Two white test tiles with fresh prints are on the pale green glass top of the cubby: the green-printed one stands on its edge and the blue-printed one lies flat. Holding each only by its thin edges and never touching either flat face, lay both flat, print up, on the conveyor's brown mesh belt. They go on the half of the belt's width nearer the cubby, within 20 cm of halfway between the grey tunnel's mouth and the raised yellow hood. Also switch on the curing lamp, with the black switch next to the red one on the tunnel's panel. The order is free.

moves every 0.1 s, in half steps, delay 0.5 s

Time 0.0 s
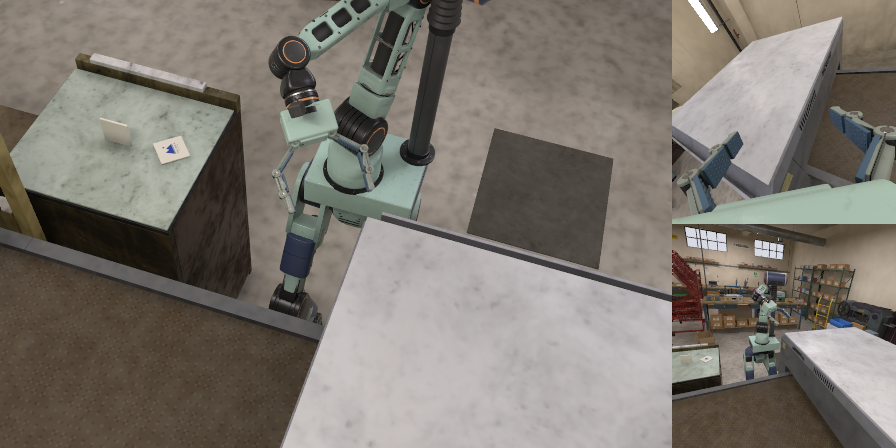C554 R510783469531550419405513472138e550747588

hold
Re493500508
Re482502518
Re476502523
Re474502524
Re474502524
R498502501e473504522
R487504513e483504515
R470510526502502499500e496502506
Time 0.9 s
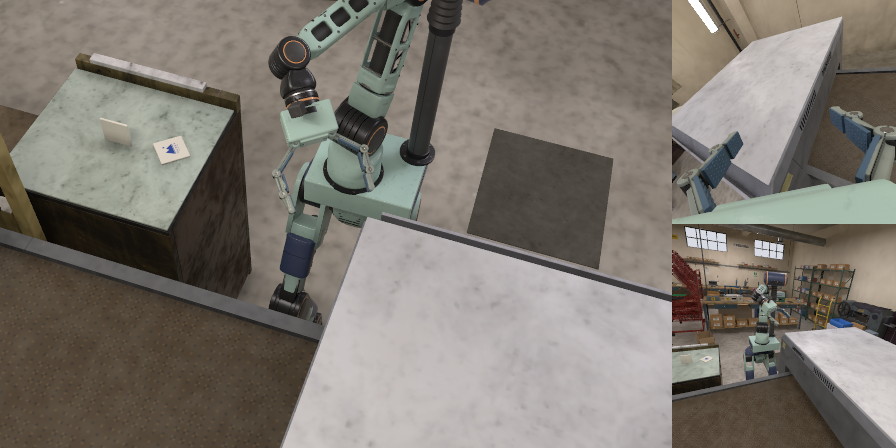C554 R510783469531550419405513472138e547747591

R449522536508506498500e500498496
R427536541513510500496
R408546544518514500500e486488476
R400552545520516499492e476486474
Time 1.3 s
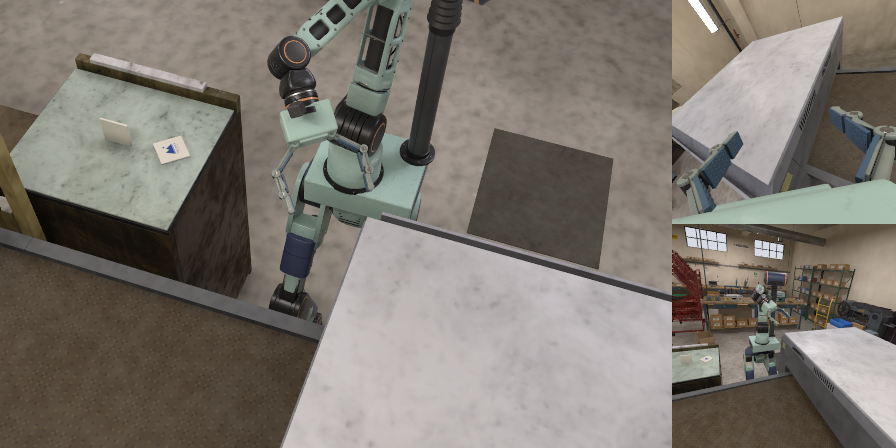C554 R508783470531550419405513472138e542748596

R398556551520518499500e471488478
R397558553520520499496e470488479
R403554557520520499500e471490481
R402556564519520502495e473492482
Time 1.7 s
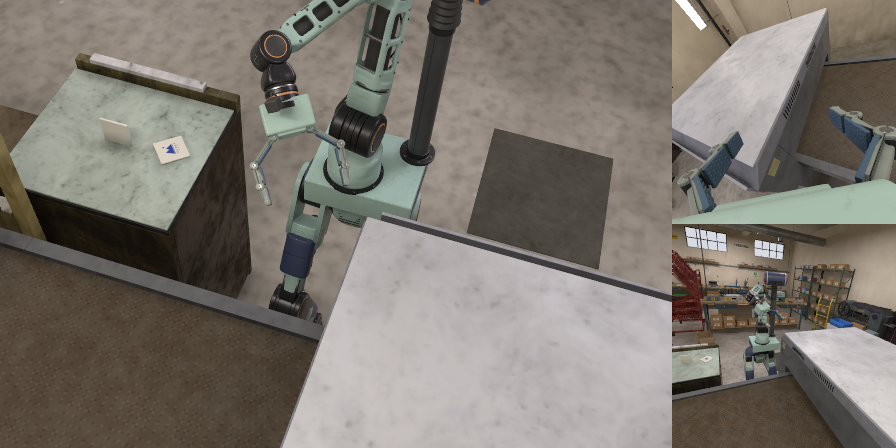C554 R493790479525557422403516480134e540746593

R406552571517520503500e477494485
R410550576514522502495e480492477
R414550578514520502500e480490465
R414550583513518503496
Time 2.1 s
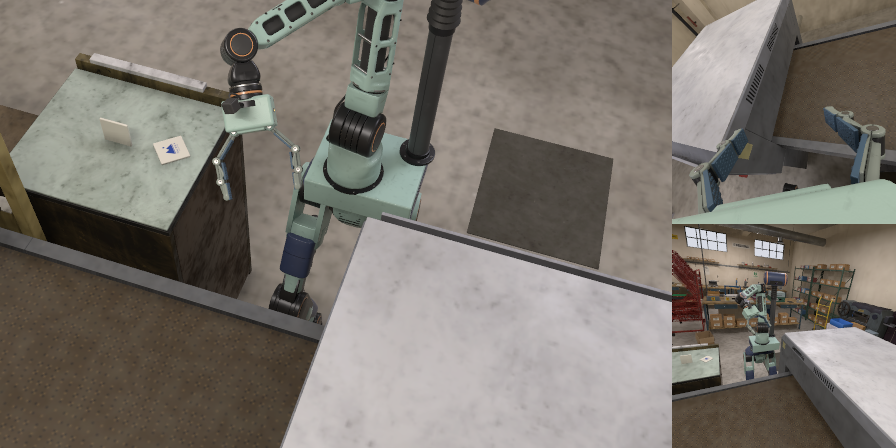C554 R471803491516567428402519496126e533744588

R418548583511516504500
R421546584511516504496
R425542582508512503500
R427540578508508503495e418506353
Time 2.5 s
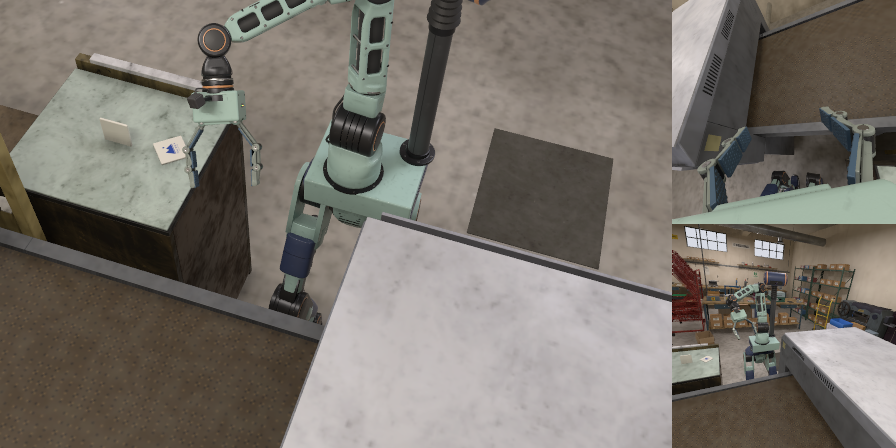C554 R451814507506574433402518512116e528742582

R427540578506508504500
R425544588504508504496
R426546595
R432546596504502503500
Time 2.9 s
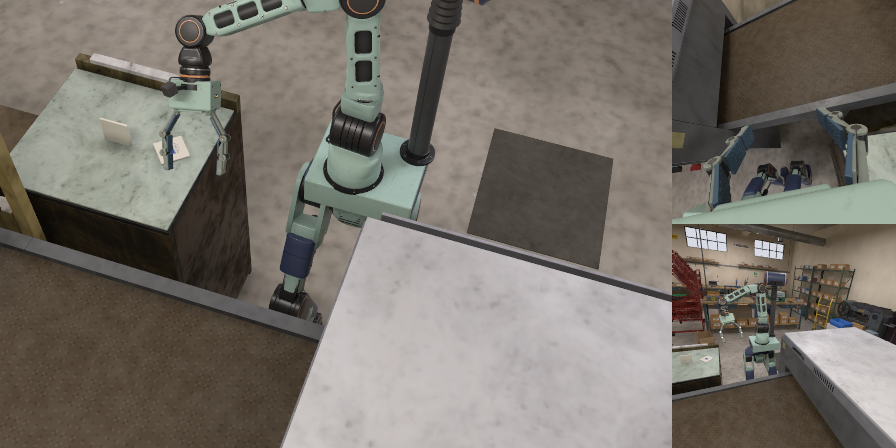C554 R434824526498578438404516523108e518740562

R435546599502502504500
R442546598500502504500
R446546603499504507500
R450546603497502508500
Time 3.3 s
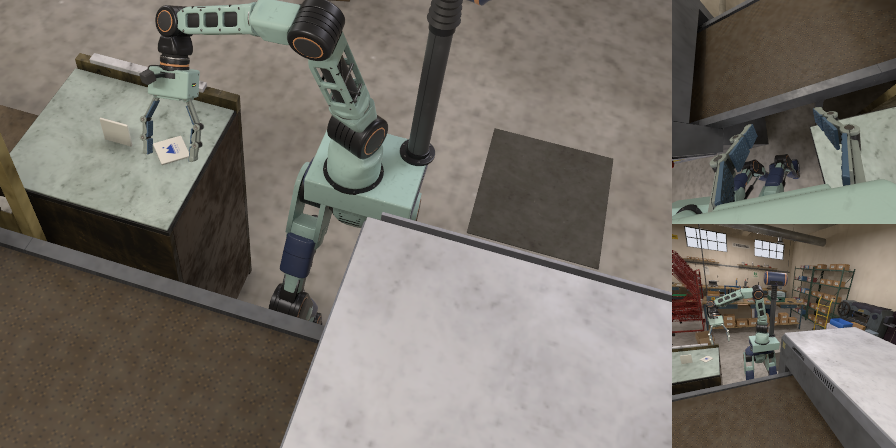C554 R418833545494580440405513528099e493748542

R454546605497502508500e425564569
R457548606495502507500e433568576
R458550605495502507500
R461550606495502509500
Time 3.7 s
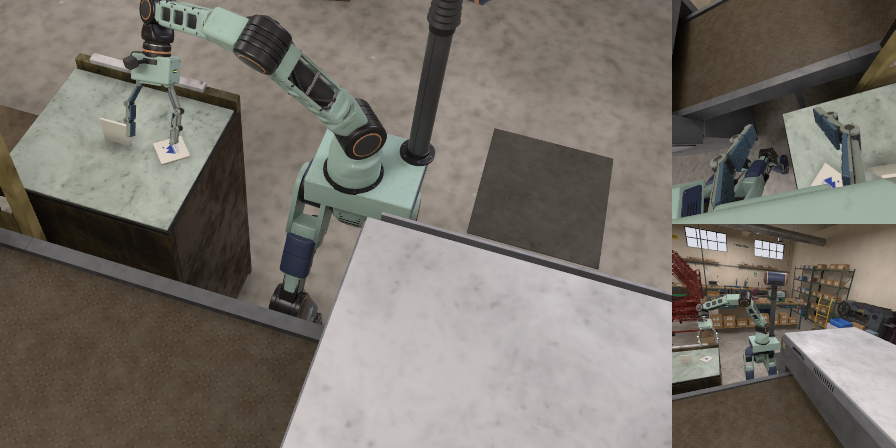C554 R405843567491580440405511529099e470760549

R466552606495502509500
R468552603494502510500
R467554596494502510500
R470554584495504509500
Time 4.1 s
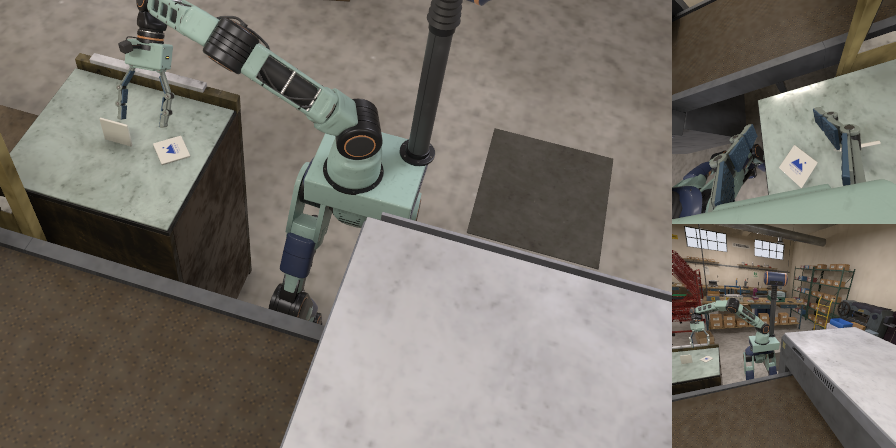C554 R395854591487576437404508529099e454775567

R474556560497506508500
R479556526
R485542505502504504500e492528502
hold
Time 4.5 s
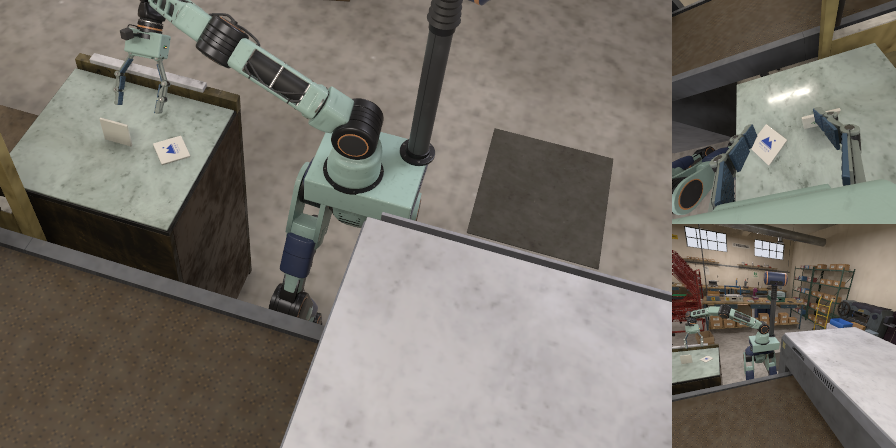C554 R388866613483572433404504528099e449794590

R497500499
hold
hold
R490500498
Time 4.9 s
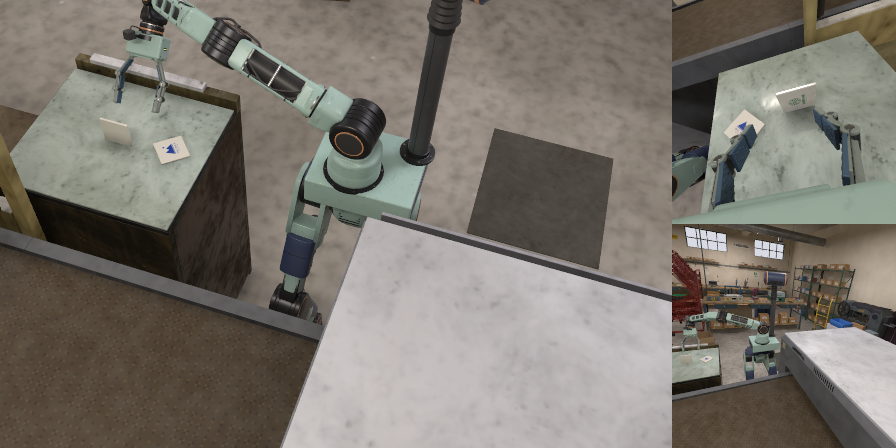C554 R384877622479570432405501531099e449806600

R477498498
R468498498
R463496498
R472496498
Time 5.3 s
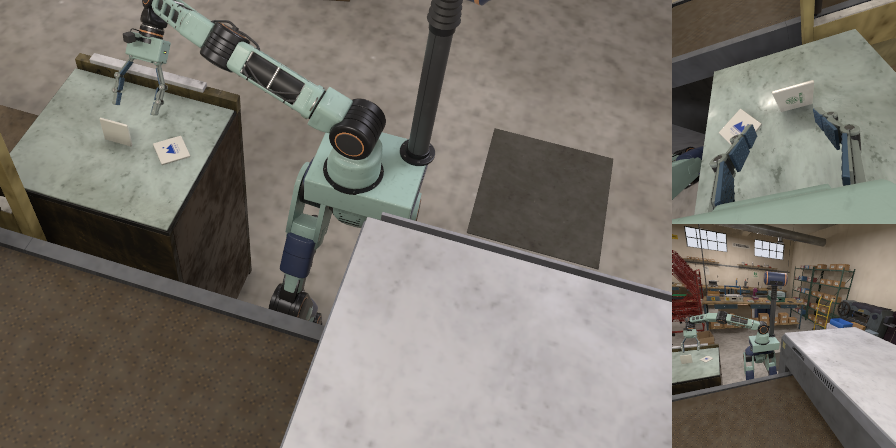C554 R384877622478571433405500531099e448806599

R488498499
hold
hold
R499502498
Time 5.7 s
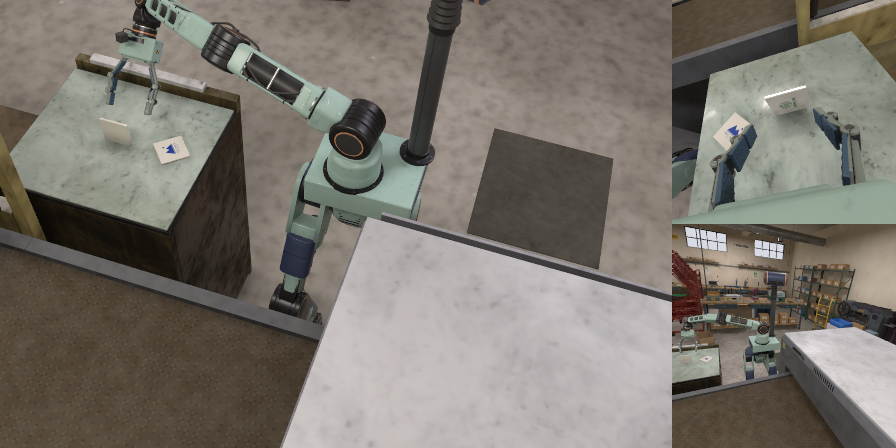C554 R377877621479571433405501531099e449811603

R494514487
R489528474500498500500
R488538466
R488538466
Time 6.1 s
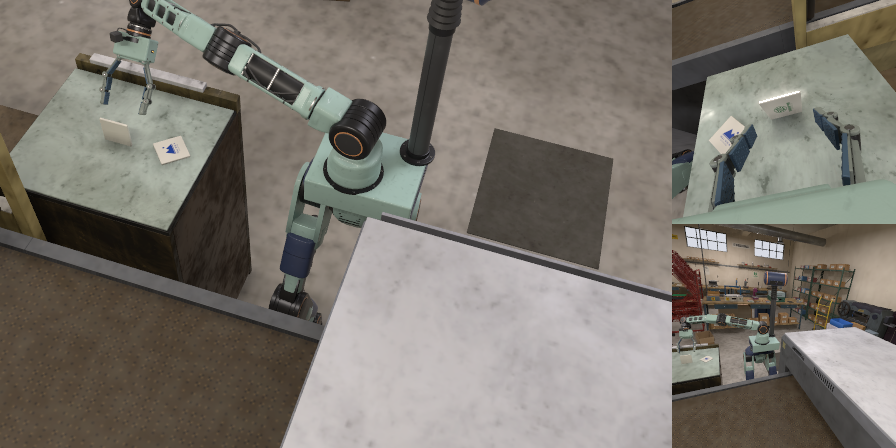C554 R376876621478571433405500531099e449812603

R489530470
R493524477
R496512488
hold
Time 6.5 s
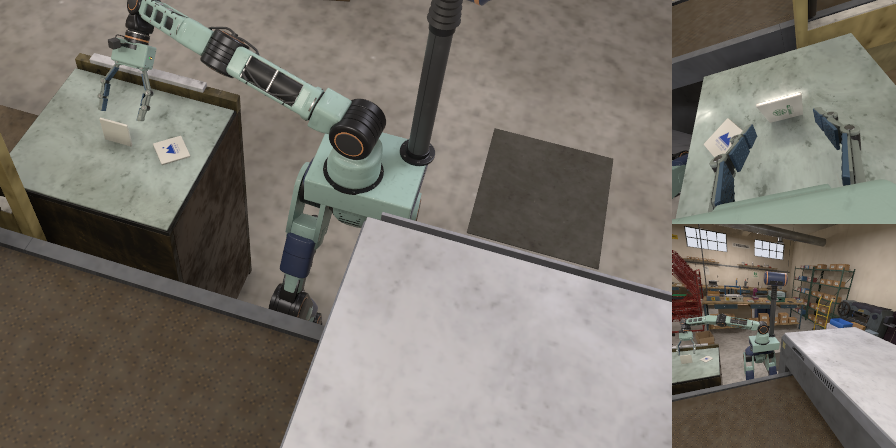C554 R374882616479571433405500530099e447813600

hold
R500500500500500500470
hold
hold
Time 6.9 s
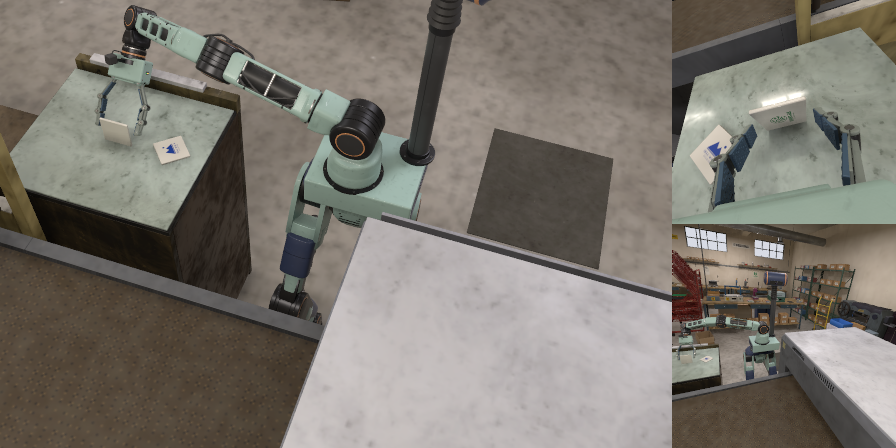C554 R372887611479571433405500530099e445813596

hold
hold
hold
R500496500
R500488500
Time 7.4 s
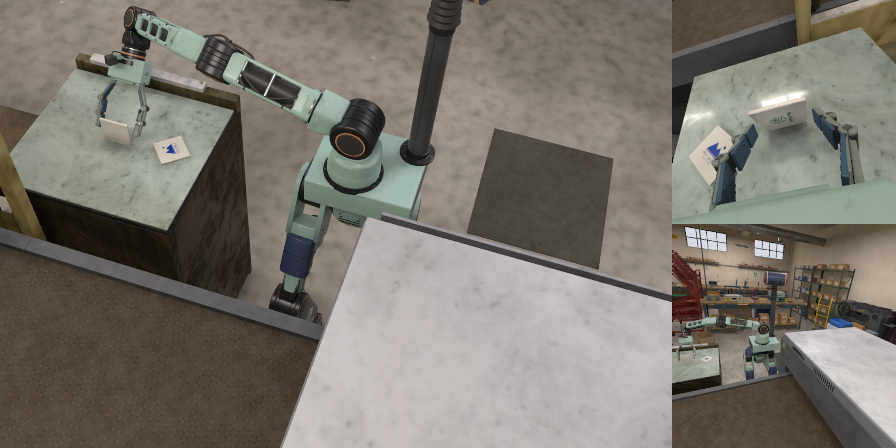C554 R372887611479571433405500530085e445813596

R500476500
R500464500
R500458500
R500458500
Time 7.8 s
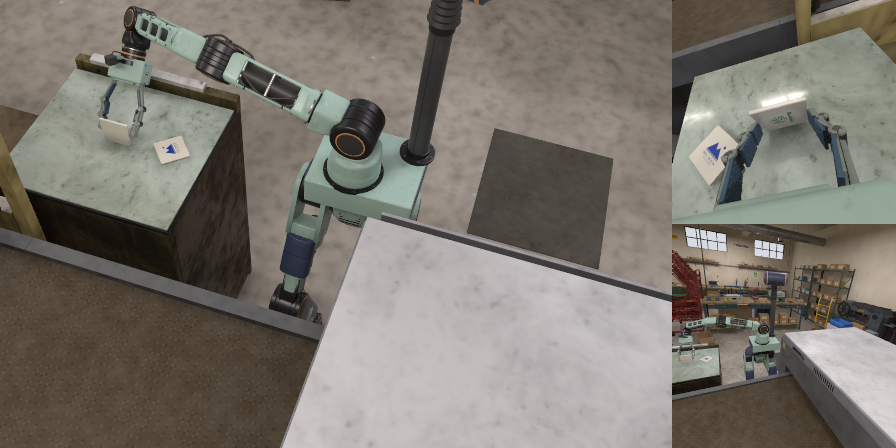C554 R372887611479571433405500530079e445813596

R500468500
R500486500
hold
hold
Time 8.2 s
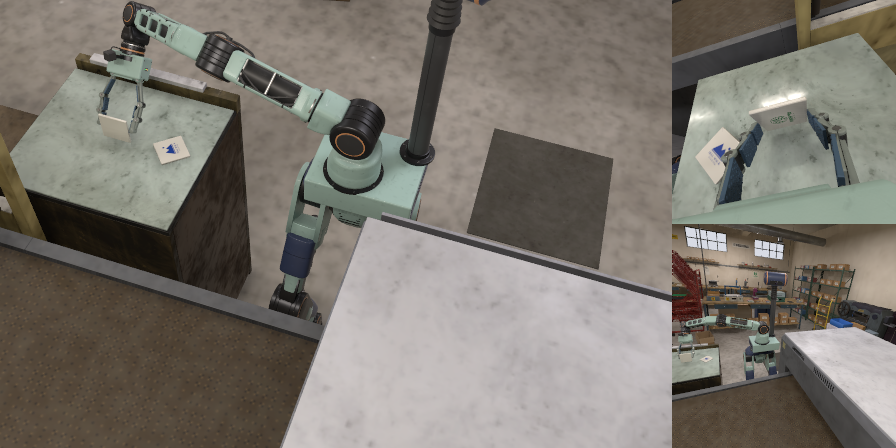C554 R372881611479571433405500531079e446809596

R504490485501496506500
R503482465504490513500e492462453
R498478436510480524500
R491480415514468533500
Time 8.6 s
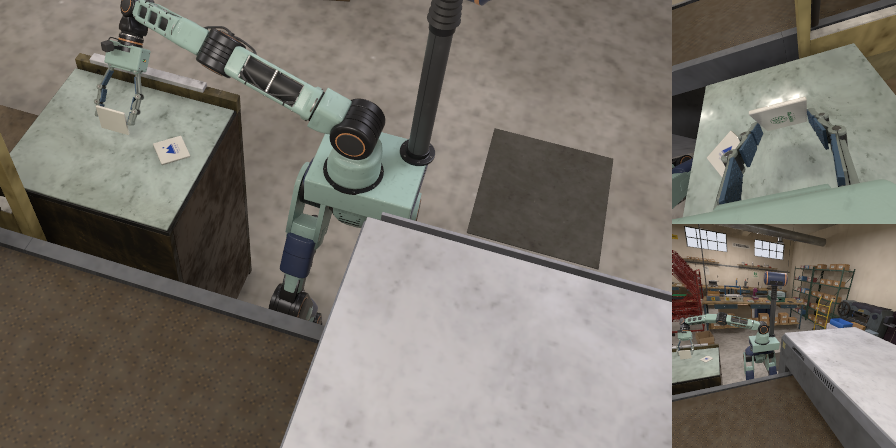C554 R372876611479571433405500530079e446807596

R490484398519464538500
R488488385519462538500
R489490378520460539500e513450404
R494492380520462539500e520452405
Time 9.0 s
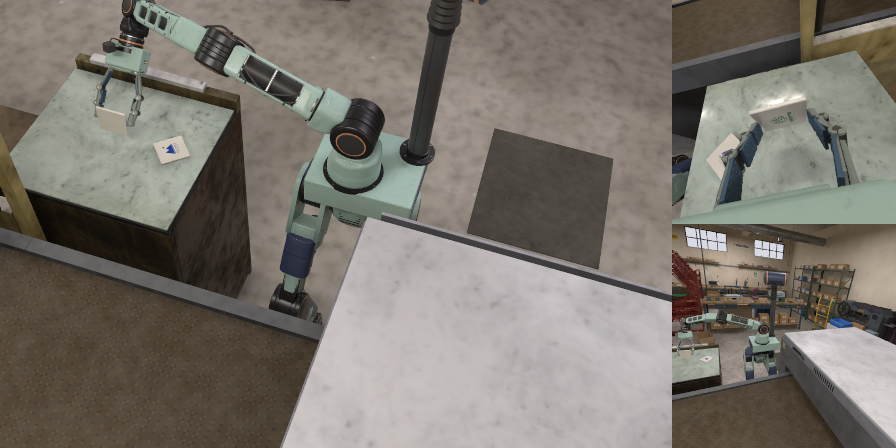C554 R373873606477571433404492525079e445800587

R502492374522462540500e532446406
R509490375524464539500e543442412
R516492378524464539500e550444417
R521494380526464539500e556450423
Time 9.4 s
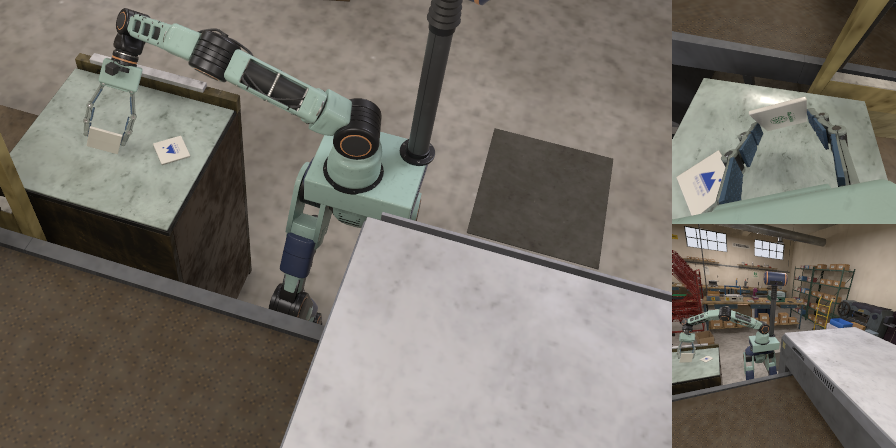C554 R370870582474572436407462495079e447787567

R525496378526464539500e561452430
R525496376528464538500e564456435
R525498378528464538500e563464442
R525502378528464538500e559472448
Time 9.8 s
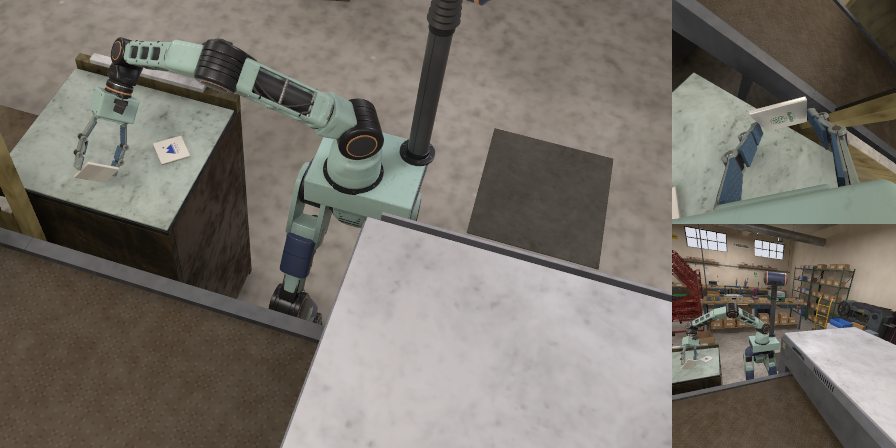C554 R371869555468574440429440463079e456774547

R524506381527466536500e552480452
R525510380528464538500e548488452
R529518378528462538500
R532524384529464535500
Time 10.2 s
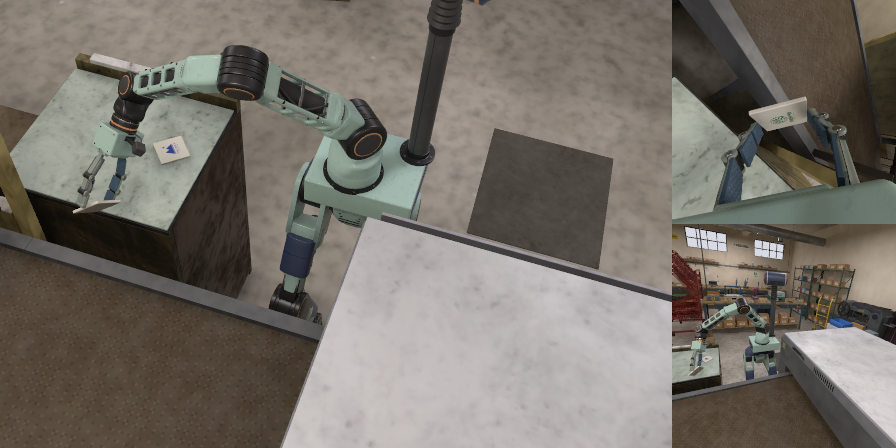C554 R376868528462575446463434434079e470765532

R536532384530464534500
R538536387530464534500
R542544392532464533500
R541550404531466531500
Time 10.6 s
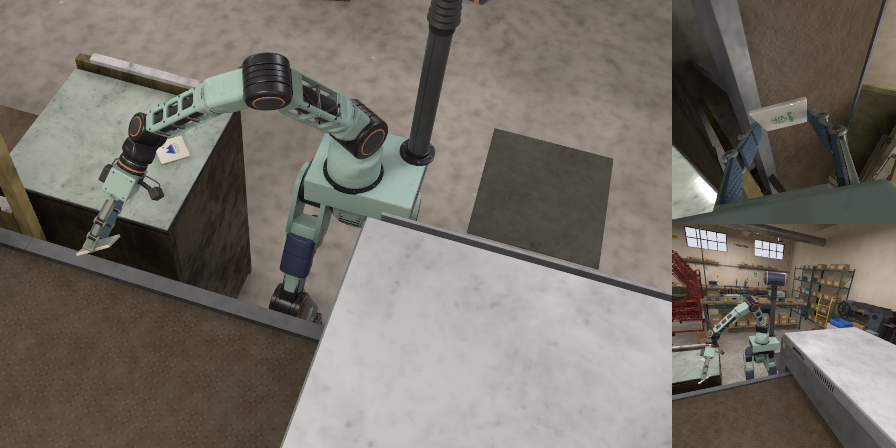C554 R382870501454574450502445416079e481762521

R533554423528468529500
R521554447523474524500
R511546472514484515500
R505536488508492507500
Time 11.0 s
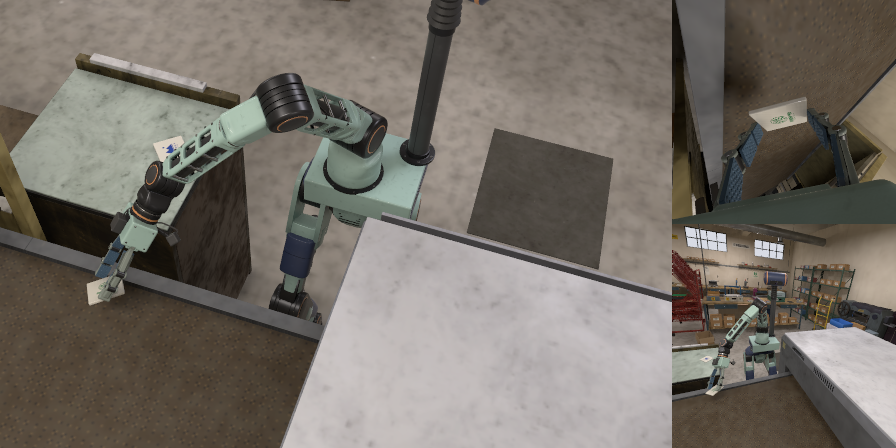C554 R390878476449572454538471412079e490766507

R502518499
hold
R501500502
hold
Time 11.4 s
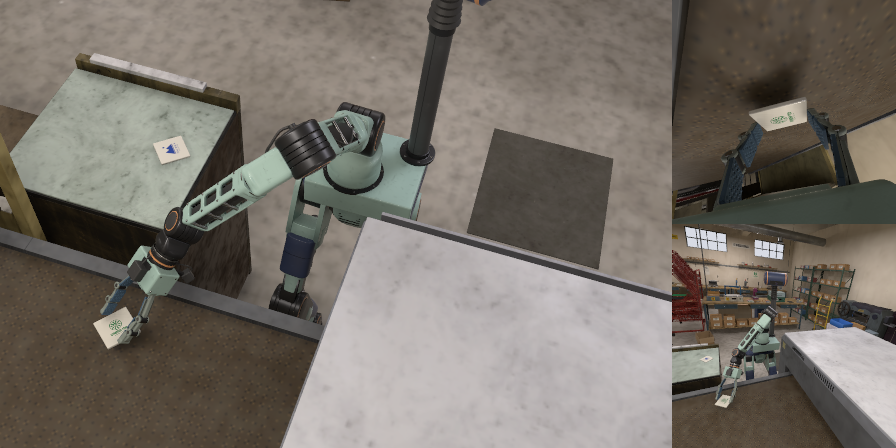C554 R396890461444571457560497420079e499780490

R500502500
R500504500
R500508500
R500510500
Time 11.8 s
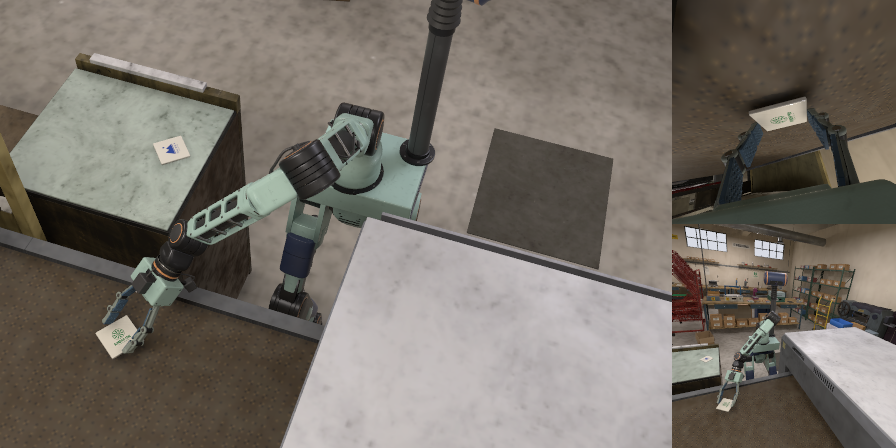C554 R397893461444571457561500421079e499782488

R500510500
R502508499
R502508499
R500508500
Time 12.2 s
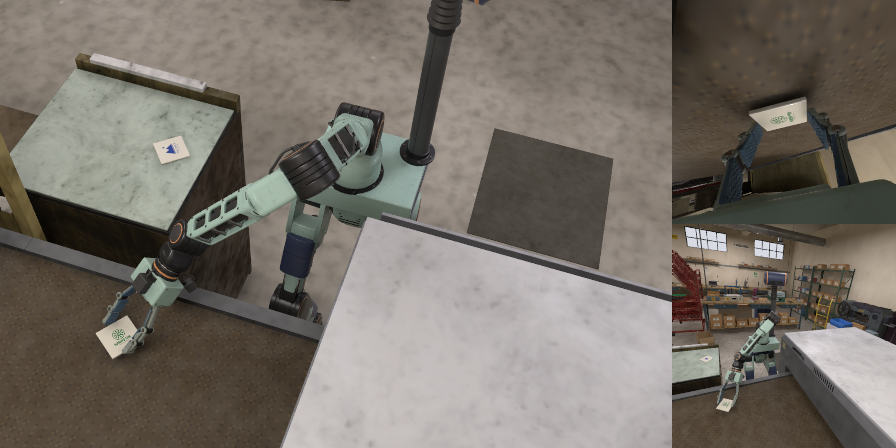C554 R397894461444571457561500421079e499783488

R500500500
hold
hold
hold
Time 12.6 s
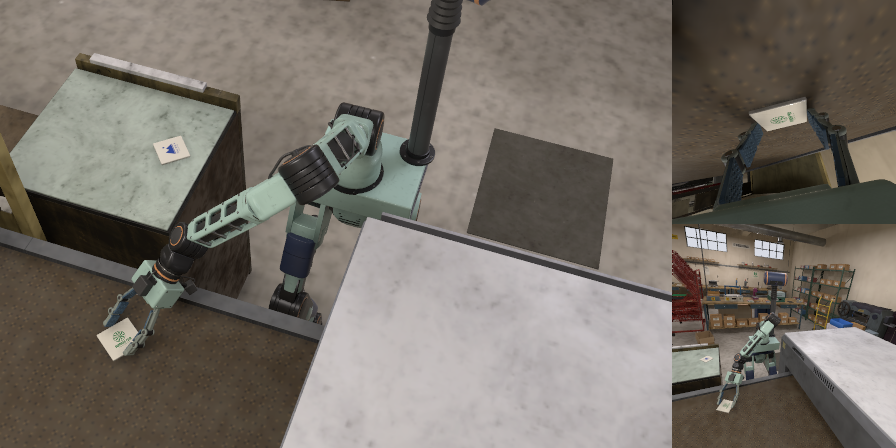C554 R397896461444571457561500421079e499785487

hold
hold
R500500500500500500520
hold
hold
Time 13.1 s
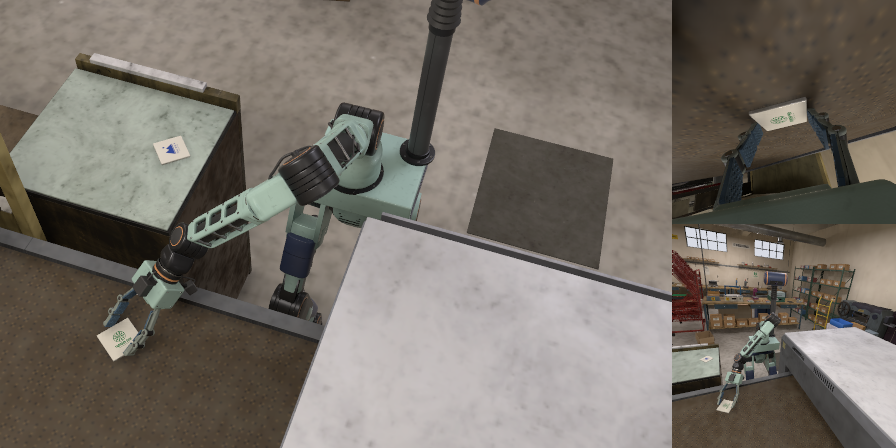C554 R397896461444571457561500421079e499785487

hold
hold
hold
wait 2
R500480504
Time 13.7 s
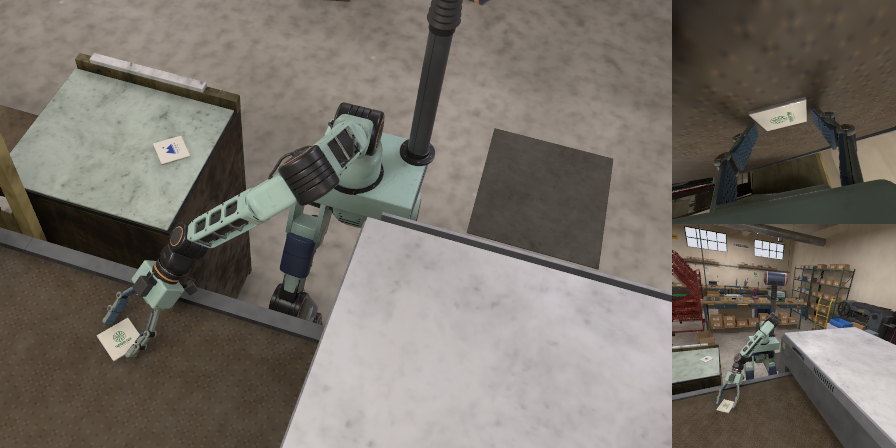C554 R397896461444571457561500421099e499785487

R499460512
R501450538501500497500
R501450569504502496500
R501454597
R502464613505500497500e485450555
R502476617504502496500
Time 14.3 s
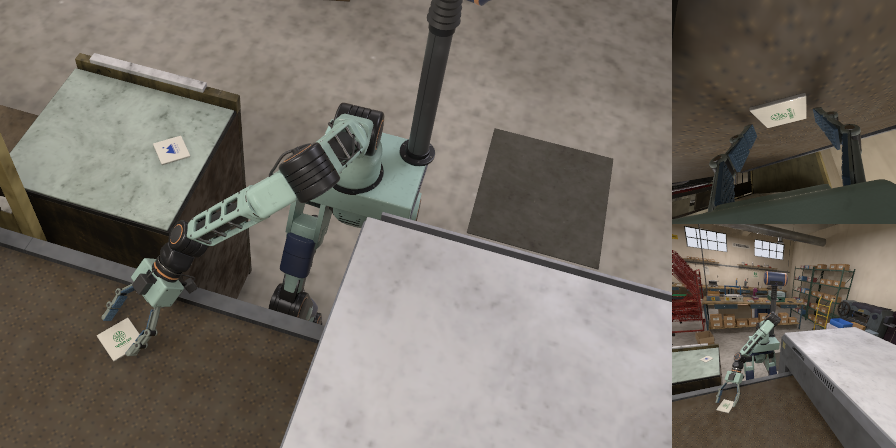C554 R397892462444571457561500421099e499781489

R501484624504502494500
R503492623504504494500
R503500623505506491500
R504504621506506490500
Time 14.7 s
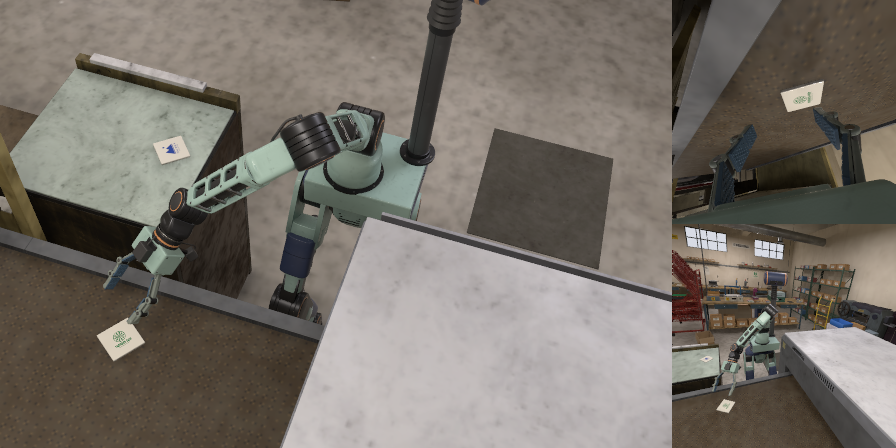C554 R397882481445573460561501420099e498769499

R505506623506506490500
R510506624506508490500
R512506623506508490500
R514506618506506490500
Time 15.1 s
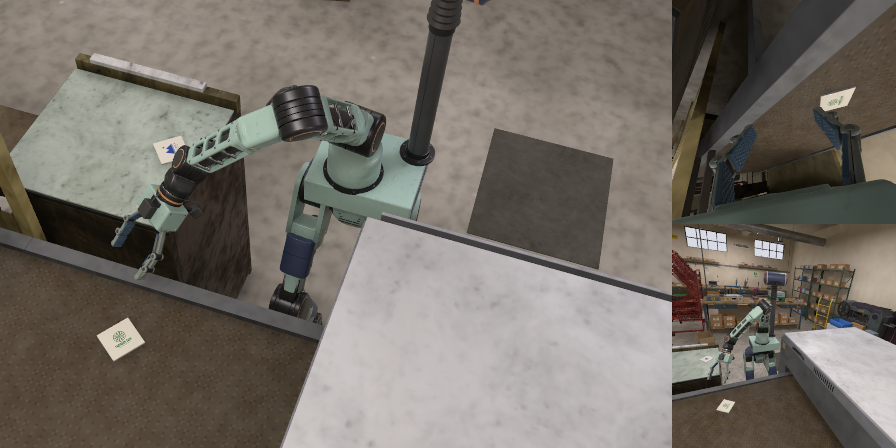C554 R398880508448577463558500419099e492764509

R517504619508506489500
R518502623509506491500
R522502621507506492500e461508535
R523502623506506490500e456514537
